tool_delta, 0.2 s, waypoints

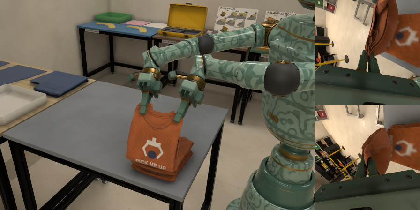R -34 458 843, -16 68 -71, 28 72 63, 7. L 80 459 797, -42 68 -60, 28 72 63, 6. Base. Camera 686, 1 45 89, 100 -3 0

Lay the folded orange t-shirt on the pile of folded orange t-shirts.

R499510497502500500498 L500510498502500500500 B500500500
